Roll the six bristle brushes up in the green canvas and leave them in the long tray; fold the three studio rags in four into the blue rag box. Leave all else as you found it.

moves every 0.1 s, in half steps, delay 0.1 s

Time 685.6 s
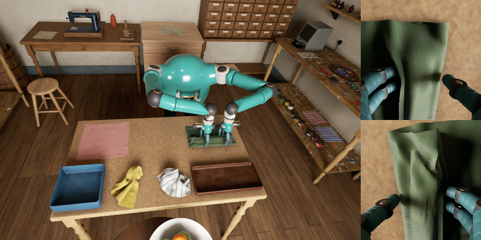C543 R554744463501600494489506599062t500460645i512539647m488539647e480671471 L584743467501600494511494401063t500541645i512461646m488461646e647678511

hold
hold
Rt500501500i500499500m500499500 Lt500499500i500501500m500501500
Rt500503500i500498500m500498500
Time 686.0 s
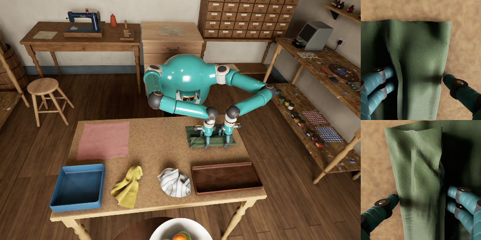C543 R554745463500600502489498599064t500459645i512540647m488540647e481674470 L584744467500600502511502401065t500542645i512460646m488460646e645679509

Rt500507500i500495500m500495500 Lt500498500i500502500m500502500
Rt500510499i500493499m500493499 Lt500497500i500502500m500502500
Ri500493499m500493499 Lt500499500i500501500m500501500
Rt500505499 Lt500498500i500502500m500502500
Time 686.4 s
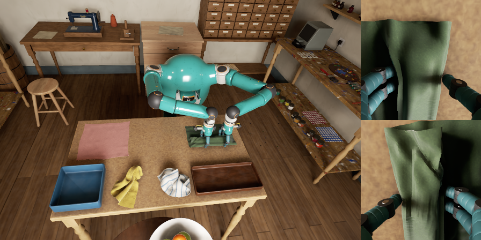C543 R554745463500600502489498599055t500464645i512536646m488536646e480674470 L584744467500600502511502401062t500540645i512461646m488461646e645679509

Rm500495500 Lt500499500i500501500m500501500
Ri500497500m500496500 Lt500498500
Rt500501500i500499500m500499500 Lt500494500i500504500m500504500
Rt500498500i500501500m500501500 Lt500491499i500507499m500507499
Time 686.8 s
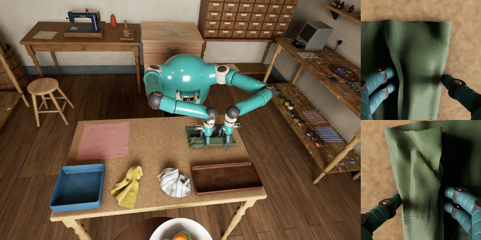C543 R554745463500600502489498599053t500465645i512535646m488535646e480674470 L584744467500600502511502401059t500538645i512462646m488462646e645679509

Rt500499500i500500501m500499500 Lt500491499i500508499m500508499
R498500502 Lt500492499i500507499m500507499
Rt500501500i500500501m500500501 Lt500496500i500504500m500505500
Rt500503500i500498500m500498500 Lt500496500i500504500
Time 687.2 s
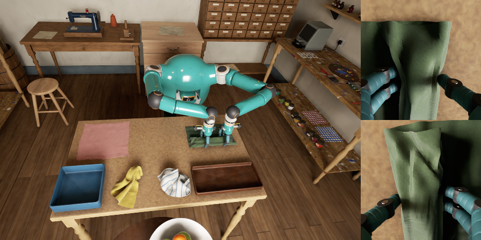C543 R554745463500600502489498599056t500463645i512536647m488536646e480674470 L584744467500600501511501401050t500533645i512467646m488466646e645679509

Rt500506499i500495499m500496499 Lt500495500i500504500m500505500
Rm500495499
Rt500506499i500495499 L500502502t500496499m500504500
Rm500496500 Li500503500
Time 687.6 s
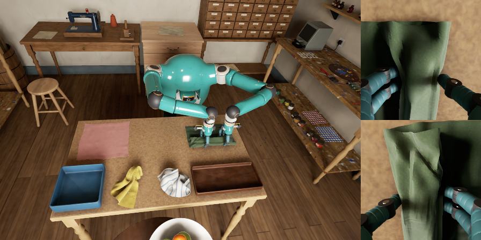C543 R554745463500600502489498599053t500465645i512535647m488535646e480673470 L584744467500600501511501401050t500533646i512467646m488466647e645679509

Lt500497500m500503500
Lt500497500i500502500
L500502500
hold
Rt500505500 Lm500502500
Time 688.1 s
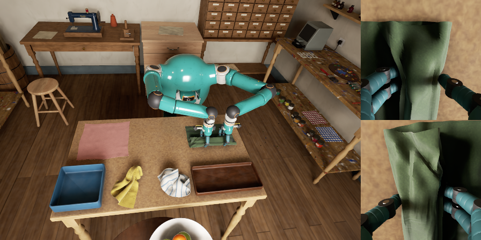C543 R554745463500600502489498599053t500465645i512535646m488534646e480673470 L584744467500600502511502401051t500534646i512467646m488466647e645679509

R500500502498500500500t500502500i500498500m500498500 L500500502498500500500t500499500i500501500m500501500
Rt500496500i500503500m500504500 Lt500505500i500495500m500496500
R500498502498500500500t500499500i500501500m500501500 L500498502498500500500t500501500i500499500m500499500
R500498502496500499500t500492500i500508500m500508500 L499498504496500499500t500509499i500491500m500491499
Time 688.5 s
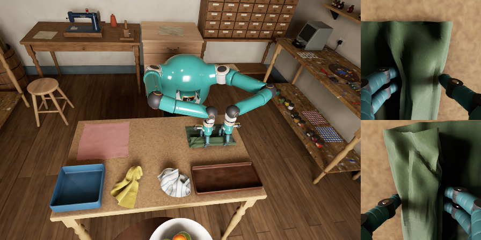C543 R554744463500600501489499599055t500463645i512535646m488536646e480673470 L584744468500600501511501401054t500536646i512466646m488465647e645679509

R499496504t500498500i500502500m500501500 L499496504t500502500i500498500m500498500
R499494504496500499500t500494500i500506500m500506500 L499494504496500499500t500506500i500493500m500493500
R499492504494500499500t500499500i500501500m500501500 L499492504494500499500t500501500i500498500m500499500
R499490506492500501500t500496500i500505500m500505500 L499490506494500499500t500504500i500495500m500496500
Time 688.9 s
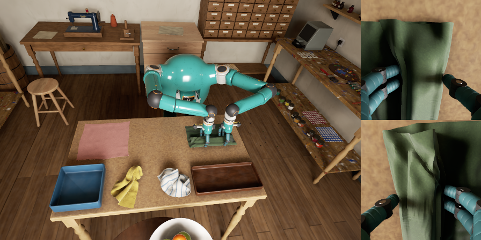C543 R554743464501600498489502599064t500459645i512540647m488540647e480672470 L584743468500600498511497401065t500541646i512460646m488460647e646679510

R499486508492500501500t500499500i500501500m500501500 L499486506494500499500t500501500i500499500m500499500
R499486508494500499500t500496500i500504500m500504500 L499484506494500499500t500503500i500496500m500496500
R499486506496500499500t500500501i500500501m500501500 L499486508494500499500t500500499i500499500m500499500
R499488508t500501500i500499500m500499500 L499488510t500499500i500500501m500501500
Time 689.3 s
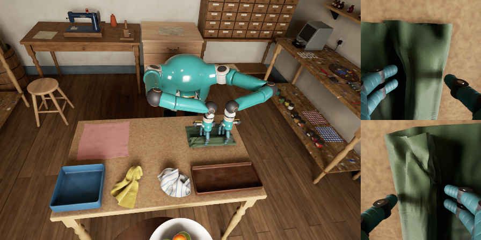C543 R554741465501600493489507599070t500456645i512543647m488543647e479669471 L583740470501600493511493401070t500544646i512457647m488457647e647677512

R499490510502500500500t500501500i500499500m500499500e500486502 L499490510502500500500t500499500i500501500m500501500
R498492512504500501500t500502500m500498500 L498492512504500501500t500498500i500502500m500501500e500488502
R498494514506500501500t500507500i500495500m500494500 L498494514506500501500t500493500i500506500m500505500
R498494516508500501500t500505500m500495500 L498494514508500501500t500495500i500505500
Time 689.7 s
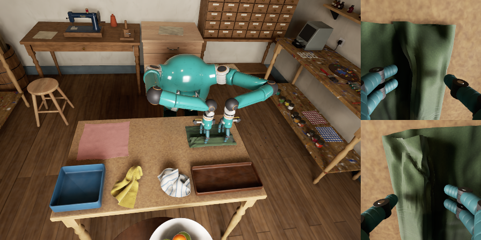C543 R554739468501600494489506599068t500457646i512542647m488542647e479667471 L583738472501600494511494401068t500543645i512458647m488458647e648676513

R498496516508500501500i500496500m500497500 L498496516508500501500t500499500i500501500m500501500
R498498516508500501500t500508498i500493499m500493499 L498498516508500501500t500495500i500504500m500504500
R498500516508500501500t500502500i500498500m500498500 L498500518508500501500t500497500i500504500m500504500
R498502518508500501500t500506499i500495499m500495499 L498502518508500501500t500495500i500505500m500505500
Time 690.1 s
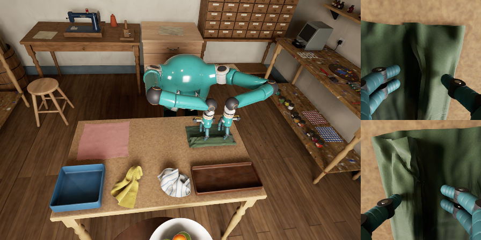C543 R553738471500600500489500599054t500465645i512536646m488536646e479667471 L583737476500600500511500401058t500537645i512462647m488462647e648675513

R497502520506500501500t500501500i500497500m500497500 L498502518508500501500t500499500i500501500m500501500
R498504518506500501500t500502500i500498500m500498500 L498504518506500501500t500494499i500504499m500504499
R498504516508500501500t500507499i500495500m500495500 L498504518506500501500t500496500i500504500m500504500
R498506514508500501500t500501500i500499500m500500501 L498506514506500501500i500503500m500503500
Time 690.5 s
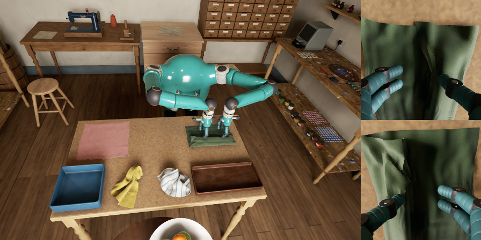C543 R553738476499600506489494599048t500468645i512532646m488532646e479668471 L582738480499600505511505401048t500532645i512467646m488467646e648675513

R498508512506500501500t500506500i500495500m500496500 L499508510506500501500t500493499i500507499m500507499
R499510510506500501500t500499501i500498500m500498500 L499510508508500501500t500499500i500501500m500501500
R499512508506500501500t500503500i500497500m500497500 L499512508508500501500t500496499i500504499m500504499
R501512506506500501500t500499500i500501500m500500501 L499512508t500502501i500500501m500501501
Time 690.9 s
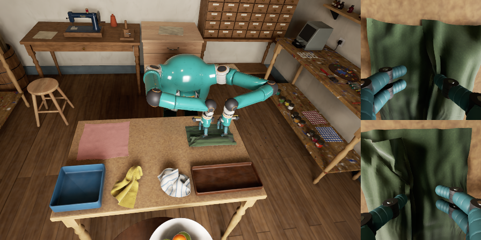C543 R552740478499600510489490599041t500471645i512529646m488530646e479670471 L582740482499600510511510401040t500528645i512471646m488471646e648676513

R499508508t500499500i500500501m500499500 L499510508502500500500
R496506514t500498501 L500504512
R491504519500500500500 L501500520
R485502522498500500500t500501501i500498500m500498500 L503496525500500500500i500501500
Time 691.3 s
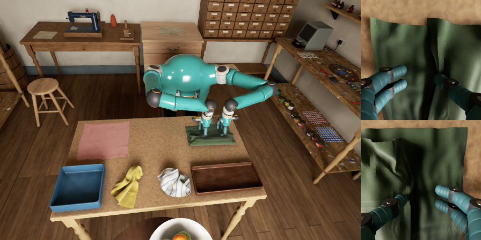C543 R552741480499599511489489599040t500472645i512529647m488529646e479671471 L582741485499599511511511401040t500529645i512471647m488471647e648677513

R481496524494500499500t500499501i500499499m500499500 L502492529498500500500
R478490525492500499500 L502490531496500499500
R478492525494500499500 L504492531496500499500
R480496526494500499500 L504496531
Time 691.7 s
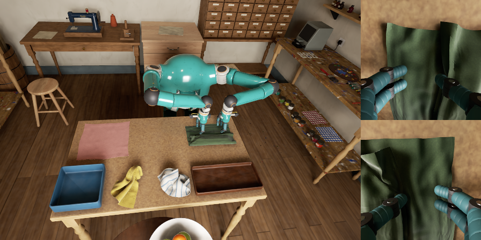C543 R548740485500600507489493599040t500471646i512528646m488528646e476668471 L583739491499600509511509401041t500529646i512472647m488472647e651675517

R482500526494500499500 L502500531
R483502524494500501500 L502502531
R483504524496500501500 L502504529
R485504522496500499500 L503504527
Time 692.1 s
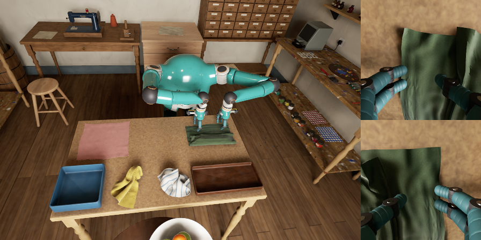C543 R544740491500600502489498599040t500471646i512528646m488528646e473666471 L583739497499600509511509401041t500530646i512472647m488472647e653674520

R487504519496500499500 L501504522
R492502511 L502502514
hold
R500500502 L500500500
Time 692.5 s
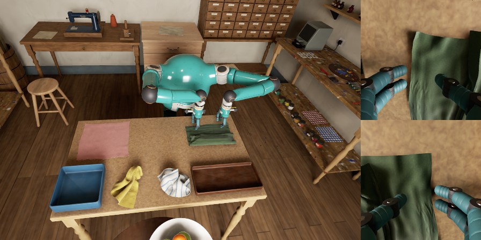C543 R542740494500600500489500599040t500471646i512528646m488528646e473665471 L584740501499600509511509401041t500530646i512472647m488472647e654674523

hold
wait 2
R500506502t500501499i500499500 L498506502496500499500t500499500m500501500
R500512502i500500501 L495512505494500499500i500501500
R499514504t500501500i500499500m500499500 L493514507494500499500e500500498
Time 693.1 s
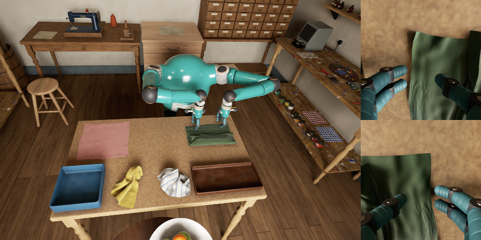C543 R542741494500600500489500599040t500471646i512528646m488528646e473665471 L584740501499600508511508401041t500529646i512472647m488472647e654674523

R499514504 L493514507494500499500t500499500m500501500e497498496
R499512504i500499500 L497512504494500499500
R500510502 L500510502
R500508500502500500500e500504498 L500508500e502532498
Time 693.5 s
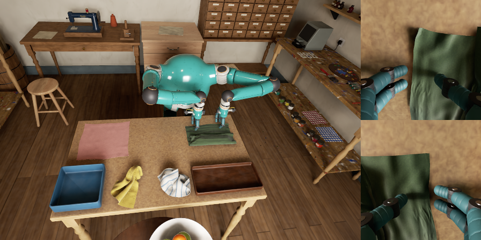C543 R542744495500600500489500599039t500472646i512527646m488527646e473667471 L582743503500600503511503401039t500528646i512472647m488473647e654675522

R500508500e500504500 L500508500e503558496
R500508498502500500500 L500508500498500500500e504574499
R500512500 L500508500t500499500i500501500m500501500e504574501
R500512500t500503499i500497499m500497499 L502508500t500496499i500504499m500504499e498550500
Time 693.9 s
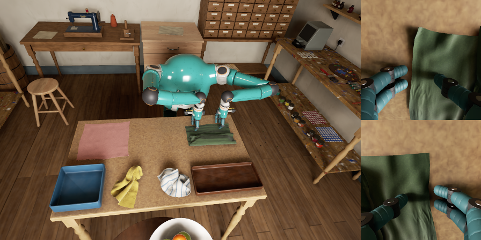C543 R542745495500600501489499599037t500473645i512527647m488527646e473668471 L582745503499600502511502401038t500528645i512473647m488473647e655688522

R500510498504500501500t500508499i500493499m500494499 L502508498t500492498i500507498m500507498
R501510496t500514496i500489497m500490497 L501508496t500486496i500511497m500510497
R500510498t500514496i500489497m500490497 L500506498t500485496i500511497m500510497
Rt500513497i500491498m500491498 L502504500504500501500t500488497i500509498m500508498
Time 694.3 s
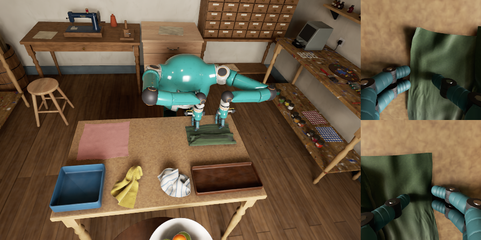C543 R543745494500600501489499599023t500480643i512520645m488520645e473668470 L582745502499600501511501401023t500520643i512480645m488480645e655691522

R498506502t500509498i500494499m500494499 L502502498t500491498i500507499m500507499
R498504498504500501500t500506499i500495500m500495500 L501502496t500494499i500506500m500506500
Rt500505499i500495500m500495500 L499500496i500505500m500505500
R501504496t500504500i500495500m500495500 L501500496t500497500i500504500m500504500
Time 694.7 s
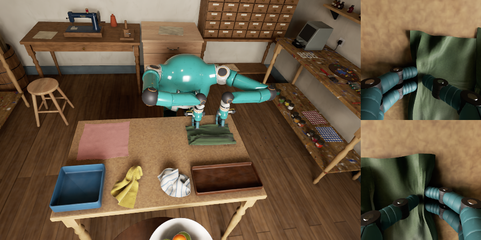C543 R542746494500600503489497599006t500490641i512513643m488513643e473669470 L583746502499600503511503401005t500510641i512488643m488488643e655691522

R501504494t500504500m500495500 L501500496502500500500i500503500m500503500
R501504494t500503500i500496500 L501500494t500509505i500494503m500494503
R499504494502500500500t500504500i500496500m500496500
R499504494t500503500 L501502496t500503503i500498502m500498502
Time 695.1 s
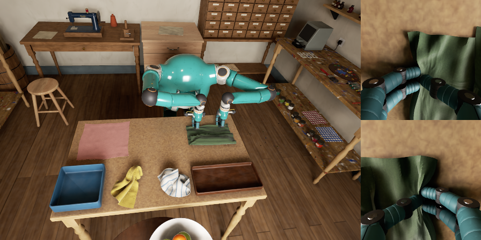C543 R543746494500600503489497599000t500494641i512508643m488509643e473669470 L582746501499600504511504401000t500508641i512491644m488491644e654691521

R499504494t500504499i500496499m500496499 L501504496t500496499i500504499m500505499
R501504494t500504499m500495499 L501504494t500491496i500509497m500510497
R501504494i500495499 L501504494502500500500t500491496i500510497m500510497
R501504494502500502500t500505498i500494499m500494499 L501502496t500493497
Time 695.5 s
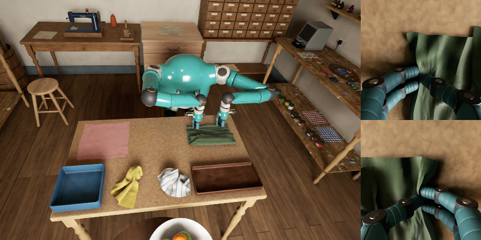C543 R543746493500600504489496599000t500495641i512508644m488508644e472669470 L582745500499600504511504401000t500506641i512492644m488493644e654691521

R499506494 L501502496t500494498m500506498
R499506494t500506497i500493498m500494498 L501502494i500505498
R499506494500500500500m500494498 Li500506498m500506498
R499506494 L503502496t500493498
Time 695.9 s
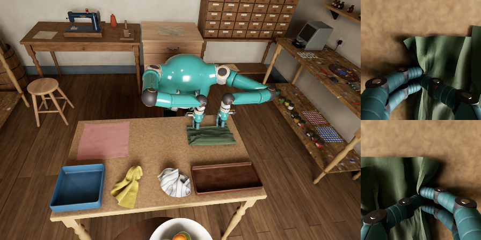C543 R543746492499600505489495599000t500495642i512507644m488507644e472670470 L583745499499600505511505401000t500505642i512493644m488493644e654691521

hold
Lt500493497m500507497
Li500507497m500508497
Li500508497
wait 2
R499502494 L501498496t500492496
R499496494 L501494496
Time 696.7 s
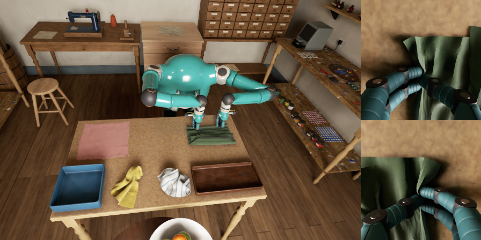C543 R543746492500600506489494599000t500495642i512507644m488507644e472670470 L583745499499600505511505401000t500505642i512494645m488493645e654691521

R501490494m500494498 L501488494
R501484496 L501484496m500508497
R501482496t500507497 L501484496
R501482494 L501484494
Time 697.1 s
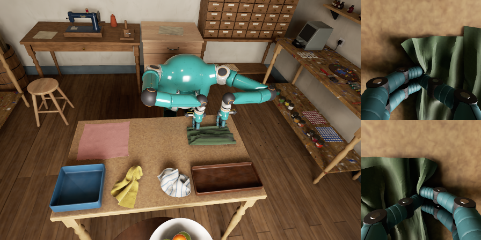C543 R543743491499600505489495599000t500495642i512506644m488506644e472668470 L583743498499600505511505401000t500505642i512494645m488493645e654690520

R501482490 L501480490
R502482488t500508497i500493497m500493497 L502478488
R502480486 L502476486
R504478484498500500500 L502474484
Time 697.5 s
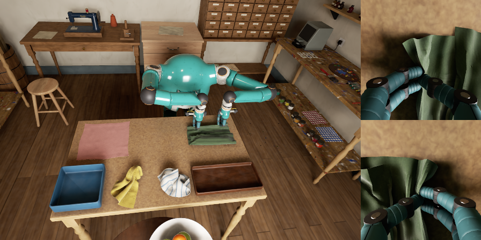C543 R543740489499600505489495599000t500495642i512507645m488507645e471667471 L583739496499600505511505401000t500505642i512494645m488494645e653688519

R505478480i500492497 L503474480
R505478478 L503476478
R503480476498500500500m500492497 L503478476498500500500
R503484476t500508496 L501482476
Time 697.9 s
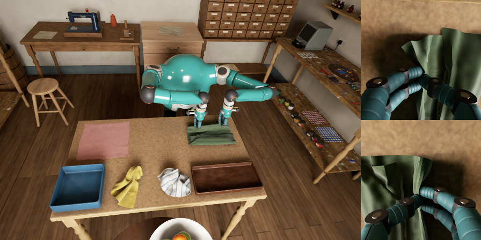C543 R544734484499600504489496599000t500495642i512507645m488507645e470664471 L583733491499600505511505401000t500505642i512494645m488494645e652686517

R505486476 L501484474498500500500
R505488474498500500500 L504486470496500499500
R506490473496500499500 L504488468
R506490469496500499500 L504488466496500499500
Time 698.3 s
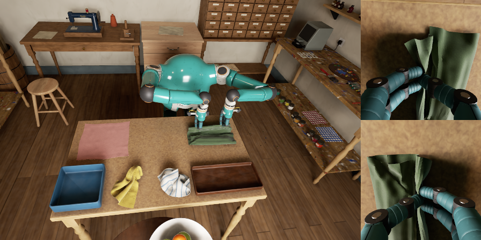C543 R545732480499600503489497599000t500495643i512506645m488506645e470664472 L584730486499600503511503401000t500505642i512494645m488494645e651685516

R504490466 L504490466
R504492468498500500500 L505492464498500500500
R504496468496500499500 L502494466498500500500
R506498469e506498501 L502496468
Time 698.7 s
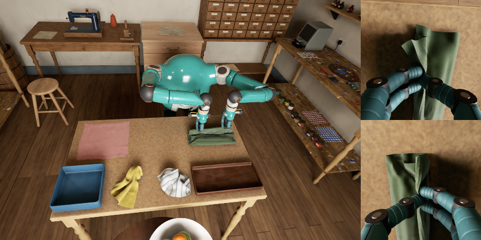C543 R546729472500600501489499599000t500495643i512506645m488506645e471663472 L585727478500600501511501401000t500505642i512494645m488494645e649685513

R504500470e506498501 L504500468
R504504472e502500500 L506506467
R504508472502500498500 L504510468
R504510470 L504512468500500500500
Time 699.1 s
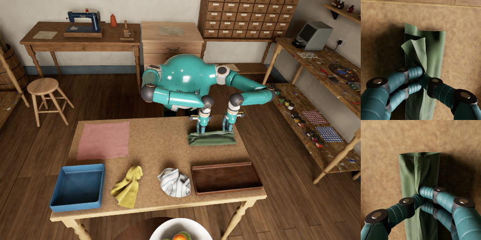C543 R546730466500600500489500599000t500495643i512506645m488506645e472663472 L585727472500600501511501401000t500505642i512494645m488494645e647686511

R504512470502500500500 L504512468502500500500
R504512472502500500500 L504514470
R505512476502500500500 L504516472502500500500
R503512478502500500500 L503516476
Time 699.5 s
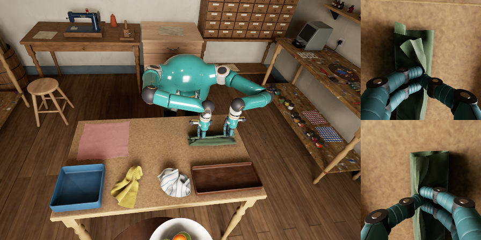C543 R547732459500600502489498599000t500495643i512506645m488506645e474667471 L586730464500600502511502401000t500505642i512494645m488494645e644688508

R502510482 L503512480502500500500
R502508486 L502508484
R501504492500500500500
hold
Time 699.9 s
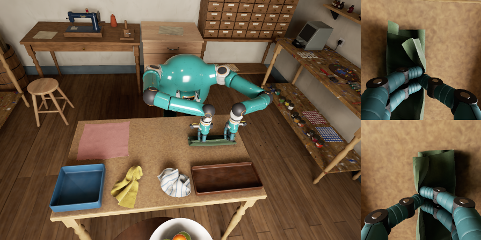C543 R547734456500600503489497599000t500495643i512506645m488506645e474668471 L587733460499600503511504401000t500505642i512494645m488494645e643690506

L500500500
hold
L500500498
R501502496502500500500 L501504494502500500500
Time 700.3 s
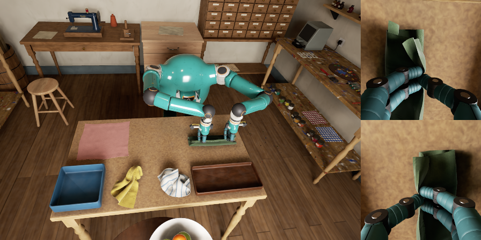C543 R547735455500600503489497599000t500495643i512506645m488506645e475668471 L587733460500600503511503401000t500505642i512494645m488494645e643690506

R501506490 L501506490
R502508486504500501500 L502508486504500501500
R502510484 L502510484
R502510484504500501500 L502512484504500501500
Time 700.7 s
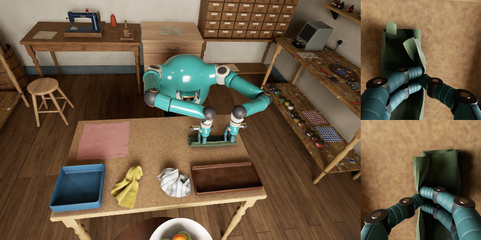C543 R548736453499600505489495599000t500495643i512506645m488506645e476669470 L587734458499600505511505401000t500505642i512494645m488494645e642690505

R502510484504500501500 L504512484504500501500
R502510486504500501500 L504512484504500501500
R502510488 L502512486
R500510488504500501500 L502512488502500500500
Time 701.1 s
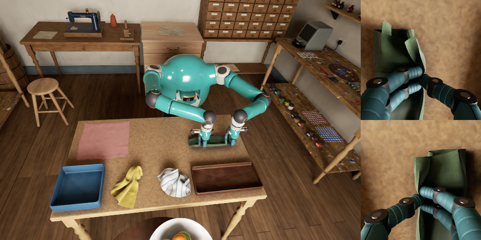C543 R548738450499600508489492599000t500495643i512506645m488506645e478672470 L588737454499600508511508401000t500505642i512494645m488494645e640691503

R499510490 L501512490504500501500
R501512492504500501500 L503512490504500501500
R501512492504500501500 L503512492504500501500
R501512492504500501500 L501512492504500501500
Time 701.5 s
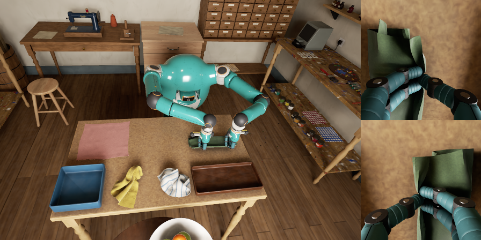C543 R548740448499599511489489599000t500495643i512506645m488506645e479674470 L588739452499599511511511401000t500505642i512494645m488494645e638693502

R501510492 L501512494504500501500
R501508494502500500500 L501508494
R501506496 L501506496502500500500
R500504498502500500500
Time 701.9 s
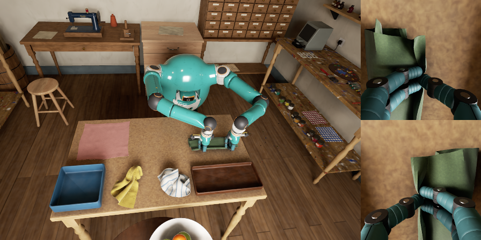C543 R548742447498599513489487599000t500495643i512506645m488506645e481676470 L588742451498599513511513402000t500505642i512494645m488494645e636694501

hold
L500500500
hold
hold
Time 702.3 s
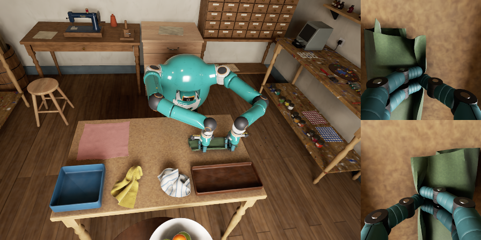C543 R548743447498599514489486598000t500495643i512506645m488506645e481677470 L588742451498599514511514402000t500505642i512494645m488494645e636694501

R500502498498500500500 L500504498498500500500
R500506498494500499500 L501506496494500499500
R501506496492500499500 L503506496492500499500
R499504496492500499500 L501506496492500499500
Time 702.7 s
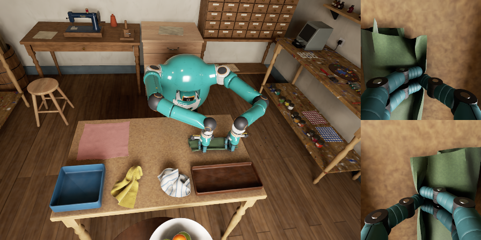C543 R548744446499599511489489599000t500495643i512506645m488506645e481676470 L588743450499599511511511401000t500505642i512494645m488494645e636694501

R501504496492500499500t500505498i500495498m500495498 L501504494492500499500t500496498i500505498m500505498
R501502494492500499500t500496501i500502500m500502500 L501502494492500499500t500504501i500497500m500497500
R501500492492500499500t500490503i500507502m500507502 L501500494492500499500t500510503i500493502m500493501
R501500492492500499500t500489503i500508502m500508502 L501500494492500499500t500511503i500492502m500492501
